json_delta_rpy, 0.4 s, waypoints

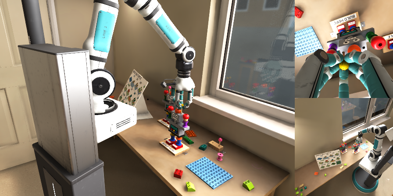R 422 -163 250, 5 1 -100, 100 4 5, 14, tips 0 -15 146, 14 -4 146, 9 13 146, -8 12 146, -14 -5 146. Base. Camera -359 -613 619, 71 61 -35, 66 -75 1

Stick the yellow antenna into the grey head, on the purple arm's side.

{"arm": {"position": {"x": -1.2, "y": -3.1, "z": -4.3}, "rotation": {"roll": 2.9, "pitch": -1.1, "yaw": 0.0}, "grip": 0.00, "thumb": {"thumb_x": 0.0, "thumb_y": 3.1, "thumb_z": -1.5}, "index": {"index_x": -5.9, "index_y": 2.0, "index_z": -3.0}, "middle": {"middle_x": -1.5, "middle_y": -2.1, "middle_z": -1.5}, "ring": {"ring_x": 3.1, "ring_y": -5.8, "ring_z": -3.6}, "little": {"little_x": 3.2, "little_y": 1.0, "little_z": -1.4}}, "base": {"forward": 0.0, "left": -0.1, "turn_left": 0.0}}
